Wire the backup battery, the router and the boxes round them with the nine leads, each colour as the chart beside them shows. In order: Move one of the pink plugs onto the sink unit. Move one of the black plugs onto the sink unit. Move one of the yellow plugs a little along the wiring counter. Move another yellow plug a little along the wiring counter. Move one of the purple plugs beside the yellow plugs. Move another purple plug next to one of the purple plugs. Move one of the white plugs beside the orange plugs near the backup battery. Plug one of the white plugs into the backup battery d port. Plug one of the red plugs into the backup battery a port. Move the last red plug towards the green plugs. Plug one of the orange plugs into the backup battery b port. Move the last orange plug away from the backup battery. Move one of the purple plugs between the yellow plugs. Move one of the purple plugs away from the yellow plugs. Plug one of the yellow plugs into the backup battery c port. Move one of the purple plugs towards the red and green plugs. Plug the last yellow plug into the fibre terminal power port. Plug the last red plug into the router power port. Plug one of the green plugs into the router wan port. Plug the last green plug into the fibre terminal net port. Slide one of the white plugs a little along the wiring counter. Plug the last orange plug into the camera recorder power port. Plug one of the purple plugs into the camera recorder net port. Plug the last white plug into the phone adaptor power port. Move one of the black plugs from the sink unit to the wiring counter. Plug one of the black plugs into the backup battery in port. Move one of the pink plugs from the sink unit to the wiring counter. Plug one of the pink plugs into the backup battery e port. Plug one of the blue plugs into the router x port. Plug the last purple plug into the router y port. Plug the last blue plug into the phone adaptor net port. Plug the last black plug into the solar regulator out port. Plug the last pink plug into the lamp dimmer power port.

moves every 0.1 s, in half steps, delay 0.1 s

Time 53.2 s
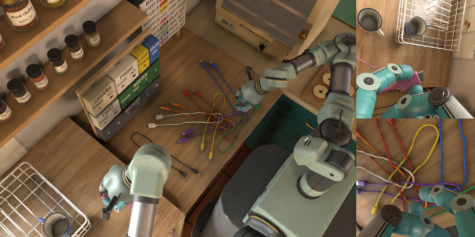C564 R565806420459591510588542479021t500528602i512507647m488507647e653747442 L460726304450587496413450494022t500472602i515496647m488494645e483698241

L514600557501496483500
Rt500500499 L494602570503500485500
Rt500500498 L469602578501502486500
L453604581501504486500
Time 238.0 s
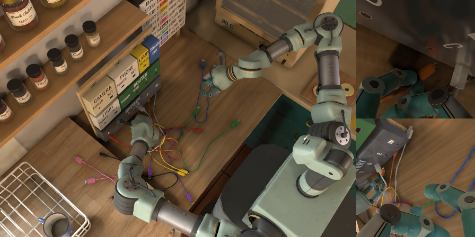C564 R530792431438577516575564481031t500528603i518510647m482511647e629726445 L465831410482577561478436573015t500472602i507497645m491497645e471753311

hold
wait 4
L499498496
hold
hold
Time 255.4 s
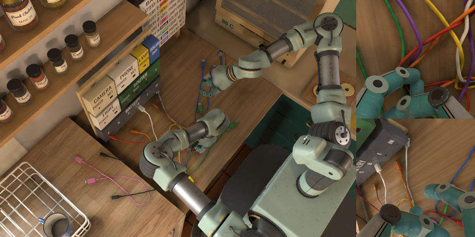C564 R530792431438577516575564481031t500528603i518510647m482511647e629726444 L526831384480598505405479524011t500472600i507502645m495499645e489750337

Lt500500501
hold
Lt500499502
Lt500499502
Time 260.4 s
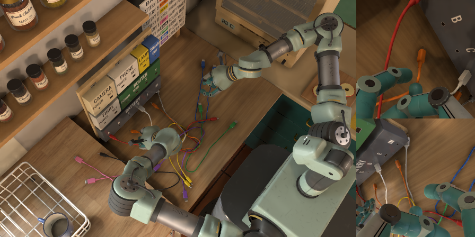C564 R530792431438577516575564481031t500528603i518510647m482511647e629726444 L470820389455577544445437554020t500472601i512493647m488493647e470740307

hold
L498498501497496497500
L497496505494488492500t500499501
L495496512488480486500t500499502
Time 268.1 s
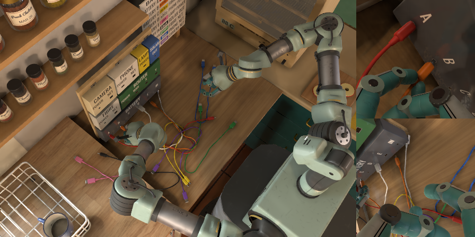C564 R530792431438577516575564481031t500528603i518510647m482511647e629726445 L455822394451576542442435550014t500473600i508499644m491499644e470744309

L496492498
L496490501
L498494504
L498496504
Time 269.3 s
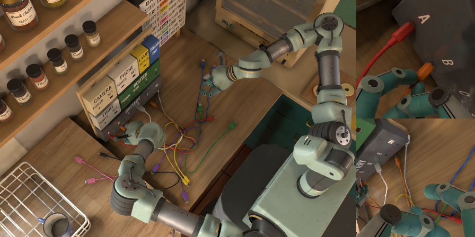C564 R530792431438577516575564481031t500528603i518510647m482511647e629726445 L454822395451576542442435550014t500473600i508498644m491498644e470744309

L493494501
L490494503
L485492507
L482490510
L479488512
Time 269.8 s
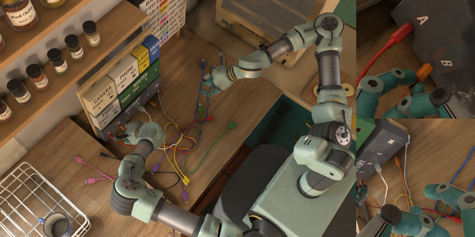C564 R530792431438577516575564481031t500528603i518510647m482511647e629726445 L454822395451577542442436550015t500472600i508497644m491497645e470744309

L476488515t500499502
L473488518i485507491m513506493
L471490519t500500499i488507492
L473490518
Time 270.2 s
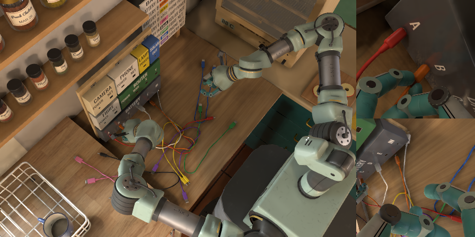C564 R530792431438577516575564481031t500528603i518510647m482511647e629726445 L452821396452577542442436550018t500472602i508493645m491493645e470744310

L474490516i488509493m513508493
hold
hold
L485498504
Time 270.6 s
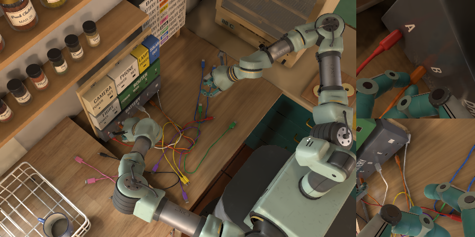C564 R530792431438577516574564481031t500528603i518510647m482511647e629726445 L451820397452577542441437550022t500472599i508488645m491488646e471744310

L496502498e500500500
L504504492e500496500
L510506487e498498494
L508502488
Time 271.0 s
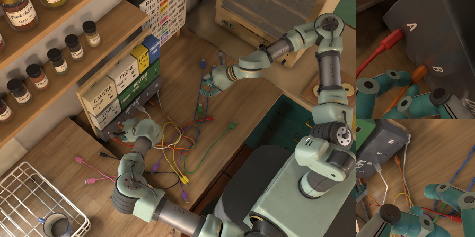C564 R529792431438577516575564481031t500528603i518510647m482511647e629726445 L452821396452577542442436550018t500472600i509492645m491492645e470743310

hold
Lt500500499i489504494m512504494
Li490504495m511503495
Lm510503495
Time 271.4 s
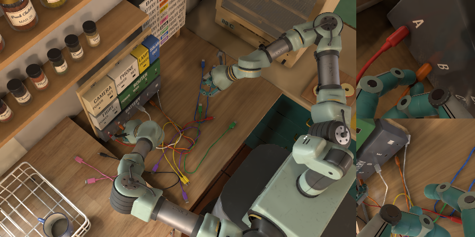C564 R529792431438577516575564481031t500528603i518510647m482511647e629726445 L453822396451576542442435550015t500472599i508496645m491497645e470743309

Lt500500501i491504495m510504495
Li507496500m495497500
Lt500500502i506496499m494495499
Lt500500502i506495499
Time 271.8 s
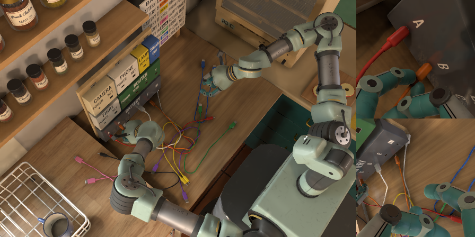C564 R530792431438577516575564481031t500528603i518510647m482511647e629726445 L453821396451576542442435550019t500472600i511495644m488495645e470743309

Lt500499503i505496500m496496500
Lt500499502i500499502m500499502
Lt500500498i498501502m503501502
Li496502502
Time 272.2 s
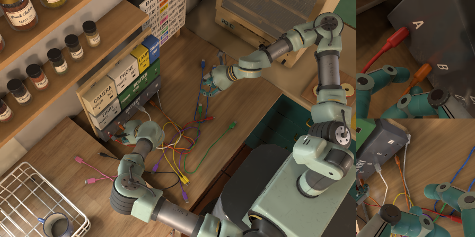C564 R530792431438577516575564481031t500528603i518510647m482511647e629726445 L453821396451576542442435550025t500472602i515492645m485492646e470743309

Li497501501
hold
hold
R489498496500506500500 L503490495t500500501
R476500497500512500500 L508482491
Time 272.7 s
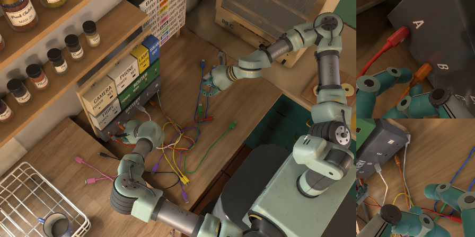C564 R530792431438577516575564481031t500528603i518510647m482511647e629726445 L453821396451576542442435550021t500472600i512493646m488494646e470743309

R449504496500524500500 L516466484499502498500t500500502
R430508494500536500500 L525454477499504498500t500500502
R411518494500544500500 L534448469499512498500
R405524493501550502500 L544450463500522500500t500500498
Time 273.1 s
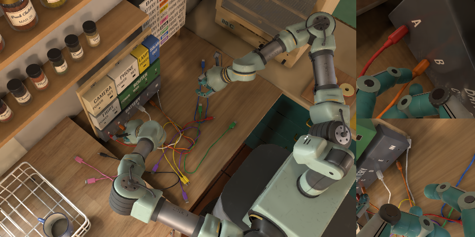C564 R522793431441577524572564471031t500528603i518510647m482511647e614725444 L455817394452577543443436551021t500472602i512493646m488494646e469738306

R403532493501552502500e341510469 L553460458500532500500
R405538493501552502500e342514458 L559468455500540500500
R408544493501552502500e347524451 L564474454500546500500e486478436
R412552495503552500500 L566478455499548498500e488482442
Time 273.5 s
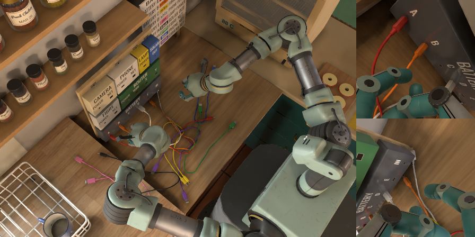C564 R506799431450577539560564452031t500528603i518510647m482511647e590727439 L464810388460576550452436560021t500472600i512493646m488494646e467733297

R418560496503552500500 L568480456499548498500t500500501e491480445
R426566496500552500500 L569482458499548498500e491484445
R439572499500550500500 L569482458500548500500t500500502e493486448
R452572501501546502500 L569482458500550500500t500500502e496486451
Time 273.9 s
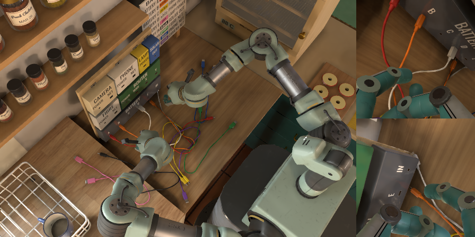C564 R493809431463577552544564437031t500528603i518510647m482511647e570734429 L475808381474577559470436571021t500472600i512493646m488494646e465730288

R469560503501536502500 L570484459500550500500e494490450
R484544503501526502500 L570484459500550500500t500500498e494500450
R494524502 L567484462500546497500
L563484466502542499500
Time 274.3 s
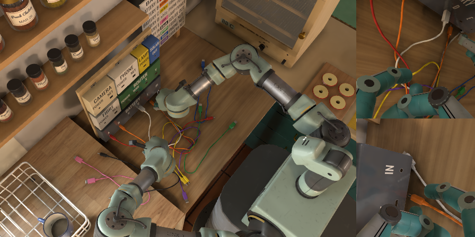C564 R488819432474577559531564430031t500528603i518510647m482511647e561742423 L486805375491577564490436576021t500472601i512493646m488494646e464729279

L549486472500534500500
L539490478500526500500e500494482
Lt500500501e500498494
L513496494
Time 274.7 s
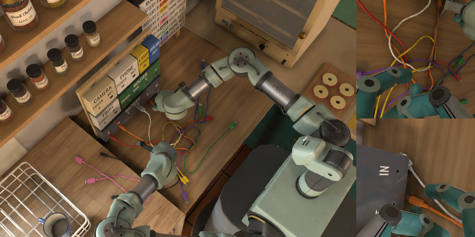C564 R488820432475577559530564430031t500528603i518510647m482511647e560742422 L494804370503577564504436576021t500472599i512493646m488494646e464728275

Lt500500502
L504498499500502500500t500500502
hold
Lt500500498
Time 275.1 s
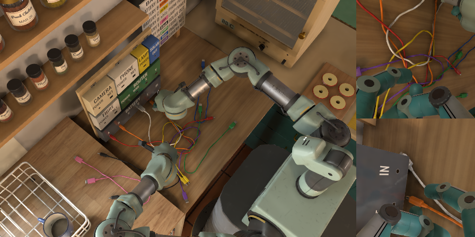C564 R488820432475577559530564430031t500528603i518510647m482511647e560742422 L495803370505577564505436576021t500472602i512493646m488494646e464728275

hold
hold
hold
R505496503 L504498502
L505498503t500500501
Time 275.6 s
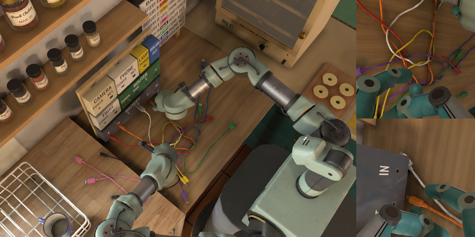C564 R488820432475577559530564430031t500528603i518510647m482511647e561742422 L494803370505577564506436576021t500472599i512493646m488494646e464728275

hold
Lt500500502
Lt500500502
hold
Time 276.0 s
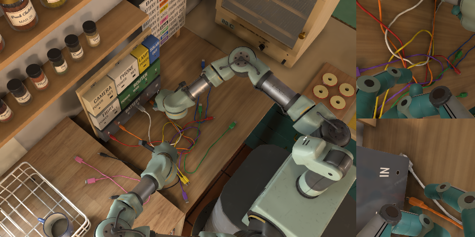C564 R488820432475577559530564430031t500528603i518510647m482511647e561742423 L495803370505577564506436576021t500472602i512493646m488494646e464728275

Lt500500498
Ri492496501m508495501
hold
Ri492495500m509495500
Ri494497499
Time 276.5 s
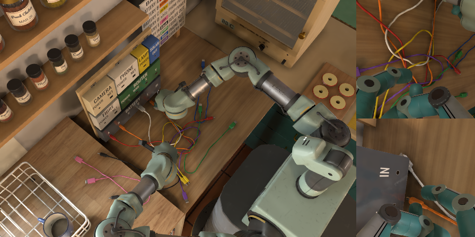C564 R488820432475577559530564430021t500528603i512507648m489507648e561742423 L495803370505577564506436576021t500472599i512493646m488494646e464728275

Rm503498499 Lt500500501
hold
Lt500500502
Lt500500502
Rt500500498
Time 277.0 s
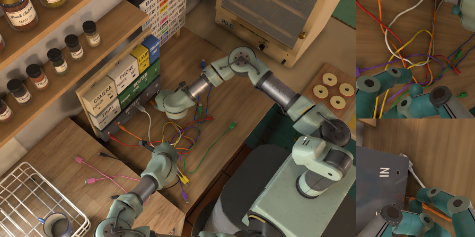C564 R488820432475577559530564430016t500528603i508505647m491505647e561742423 L495803370505577564506436576021t500472601i512493646m488494646e464728275

Lt500500498
Rt500500498
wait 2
Rt500500501
R501498502500502500500t500499499 Lt500500501
R498504510500506500500t500499500
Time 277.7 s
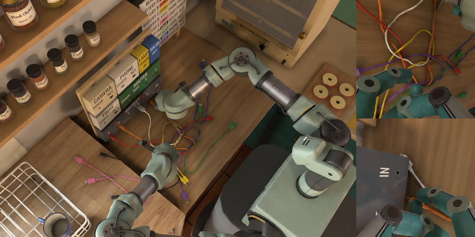C564 R488820432475577559530564430016t500528601i508505647m491505647e561742423 L495803370505577564506436576021t500472600i512493646m488494646e464728275

R491514518500510500500 Lt500500502
R486526530500516500500 Lt500500502
R480536538500520500500t500500498
R483542535500518500500 Lt500500498
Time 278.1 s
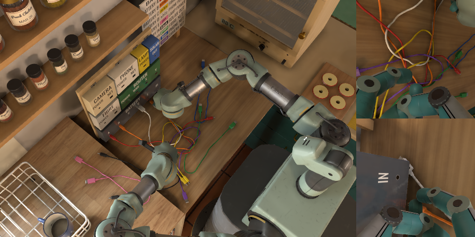C564 R486823436480577561525564427015t500527600i508505647m491505647e558746420 L495803370505577564506436576021t500472602i512493646m488494646e464728275

R489542527
R496534514t500499499
R501524507501502502500 L504498499
Rt500499500
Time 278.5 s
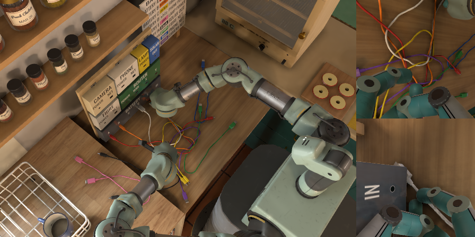C564 R484829440483577562521564426014t500527598i508505647m492503646e556752418 L495804370505577564506436576021t500472599i512493646m488494646e464728275

Rt500501501m499503500 Lt500500501
Rm497506501
Rt500501502m497508502 Lt500500502
Rm496510503 Lt500500502
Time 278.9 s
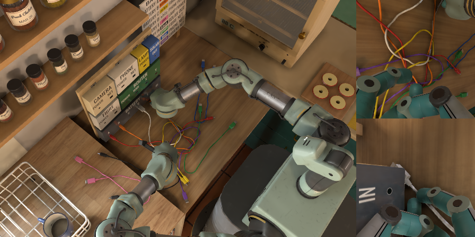C564 R484830440483576562520564426013t500527599i508505647m494502645e556753418 L495804370505577564506436576021t500472601i512493646m488494646e464728275

R503502497t500499499m495511504
Rt500499499i494496496m499506502 Lt500500498
Rt500499499
Rt500500498i494496496m499504501
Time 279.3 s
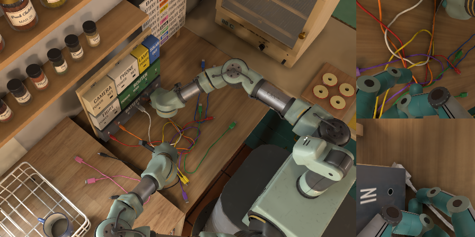C564 R484830440483576562520564426012t500527599i507503645m493503645e556753418 L495804370505577564506436576021t500472600i512493646m488494646e464728275

Rt500500499i494497496
hold
Rt500500501 Lt500500501
Rt500501502 Lt500500502
Lt500500502
Lt500500502
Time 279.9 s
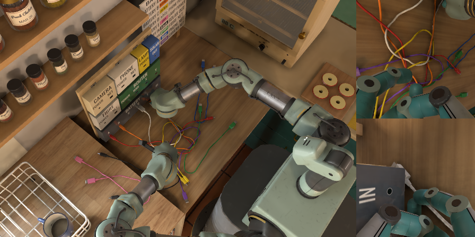C564 R484830440483577562520564426011t500527599i506502644m493502645e556753418 L495804370505577564506436576021t500472601i512493646m488494646e464728275

Rt500499498
Rt500499499 Lt500500498
Rt500499499
Rt500500499
Rt500500499
Rt500501500
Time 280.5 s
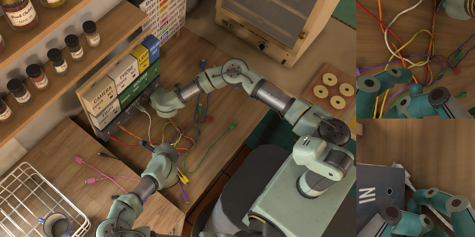C564 R484830440483577562520564426011t500527597i506502644m493502645e556753418 L495804370505577564506436576021t500472600i512493646m488494646e464728275

R509502495500502500500t500500501 Lt500500501
R515504493t500500502
R527504488500506500500t500500502 Lt500500502
R539504481499510498500 Lt500500502
R549504480499514498500t500500498
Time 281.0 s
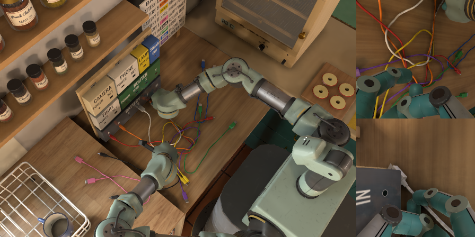C564 R487831439484577562518564426011t500527600i504501643m491503646e557752419 L495804370505577564506436576021t500472602i512493646m488494646e464728275

R557500484500518497500t500499498m501504501 Lt500500498
R566502492502524499500m501504501 Lt500501497
R572502499500532500500t500500499m501504501
R576502507500536500500m501504501
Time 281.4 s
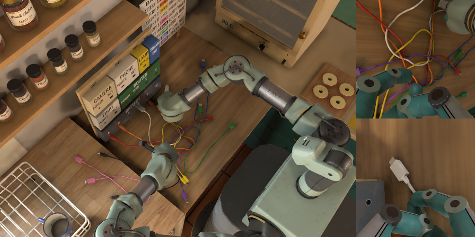C564 R496831437491576564510565424011t500526598i503501642m490503647e559751421 L495804370505577564506436576021t500472599i512493646m488494646e464728275

R577502514499538498500t500501500m501504501
R575502518499536498500t500500501 Lt500500501
R572502520499534498500t500500502m501505501
R566500523499532498500t500500502 Lt500499502
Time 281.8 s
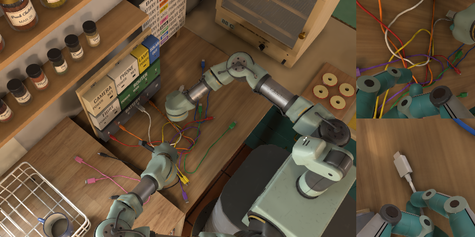C564 R507831439504577564494564424011t500527598i502500642m489502647e562750424 L495804370505577564506436576020t500473600i512493646m488494646e464728275

R562500524499528498500 Lt500499502
R551502520499524498500t500500498
R541502518500518500500t500499498 Lt500500498
R526502509
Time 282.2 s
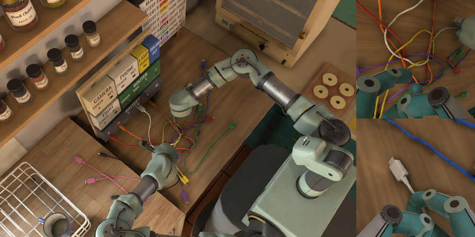C564 R515831443513577563484564425011t500527598i502500642m489502647e565749427 L495804370505577564506436576021t500472601i512493646m488494646e464728275

hold
hold
Rt500501500 Lt500500501
Rt500501501
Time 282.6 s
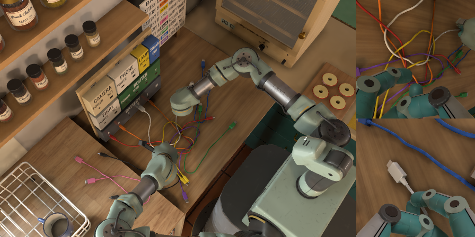C564 R516831443514577563482564425011t500526597i502500642m489502647e566749427 L495804370505577564506436576021t500472599i512493646m488494646e464728275

Lt500500502
Rt500501502 Lt500500502
Lt500500502
R507502502t500500499
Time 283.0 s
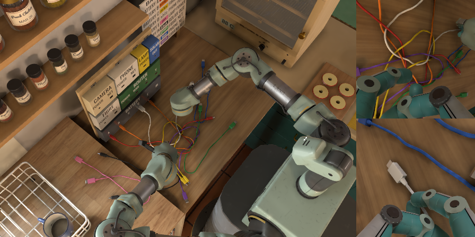C564 R517831443514577563482564425011t500528600i502500642m489502647e566749427 L495804370505577564506436576021t500472602i512493646m488494646e464728275

Rt500499499i506505503m496506501 Lt500500498
Rm497505501
Rt500499499i507505503m497505500
Ri506503503m497506502
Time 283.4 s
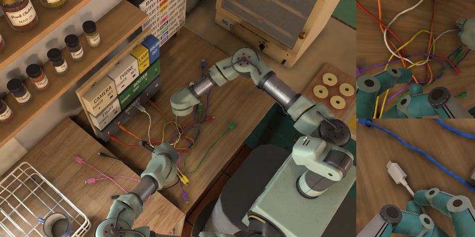C564 R517831443514577563482564425015t500527598i507504644m488503646e566749427 L495804370505577564506436576021t500472600i512493646m488494646e464728275

Ri506503503m496506503
Rt500501501i508505504m498505503 Lt500500501
Rm499504502
Rt500501502i507506504m500503502 Lt500500502
Ri507507504 Lt500500502
Rt500499499i506508504m500502502
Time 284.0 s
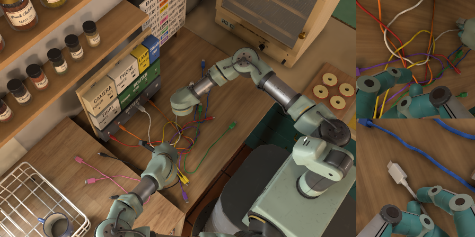C564 R517831443514577563482564425018t500527599i510504646m489503646e566749427 L495804370505577564506436576021t500472601i512493646m488494646e464728275

Lt500500498
hold
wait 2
Li494504499m507503499
Lt500500501i492505498m508504498
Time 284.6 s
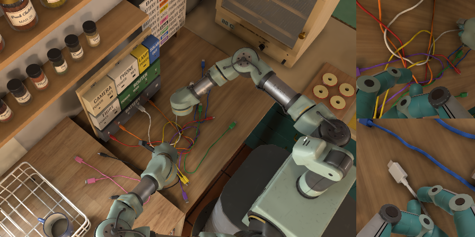C564 R517830443514577563482564425017t500526598i510505646m489503647e566749427 L495804370505577564506436576021t500472600i512493646m488494646e464728275

hold
Lt500500502
Lt500500502m503501499
hold
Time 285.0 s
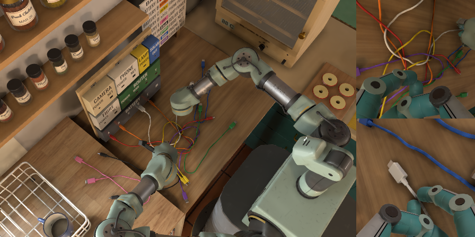C564 R517830443514577563482564425017t500526598i510505646m489503647e566749427 L495804370505577564506436576012t500472601i506497646m493497645e464728275

Lt500500498
Lt500501497
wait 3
L508506509500502500500t500500501
L514516520500506500500
L525532536500514500500t500499502
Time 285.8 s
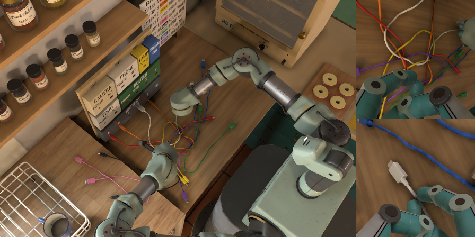C564 R517830443514577563482564425017t500526598i510505646m489503647e566749427 L495804371505577564506436576012t500473600i507498646m493497645e464729277

L532546551498520501500t500499502
L541558565500526500500
L542564569500528500500t500500499
L540562563500524500500t500501498e512536586
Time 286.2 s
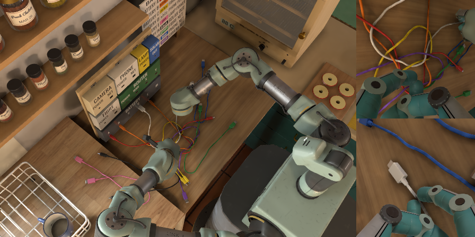C564 R517830443514577563482564425017t500526598i510505646m489503647e566749427 L500812379512577563514436576012t500472602i507498646m493497645e465734288

L532558551500520500500e515532577
L524550535e510530552
L515544521
L510540512
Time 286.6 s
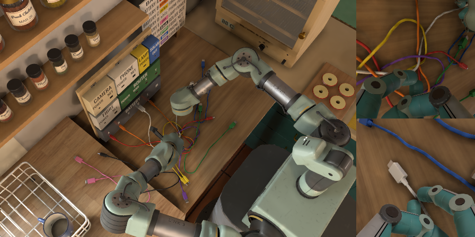C564 R517830443514577563482564425017t500526598i510505646m489503647e566749427 L505821387519577561522436574012t500473600i507498646m493497645e466739298

L506534508t500499501
L505526506
L504518505t500499502
hold
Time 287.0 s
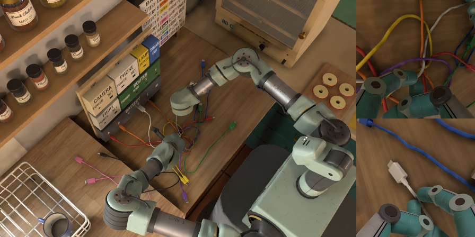C564 R517830443514577563482564425017t500526598i510505646m489503647e566749427 L505827388519577561522436574012t500472601i507498646m493497645e466745300

L503504500t500500499
Lt500501498
hold
hold
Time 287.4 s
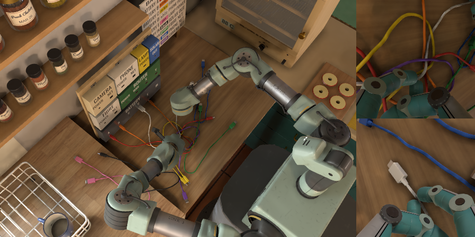C564 R517830443514577563482564425017t500526598i510505646m489503647e566749427 L505828388519577561522436574012t500473600i507498646m493497645e466745300

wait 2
L503502500t500499501
Lt500499502
L503504500
L503504500
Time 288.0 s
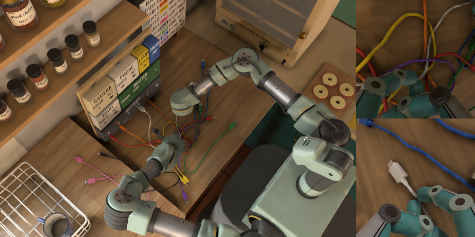C564 R517830443514577563482564425017t500526598i510505646m489503647e566749427 L505828388519577561522436574012t500472602i507498646m494497645e466746300

L503506500t500501499
Lt500501498
hold
hold
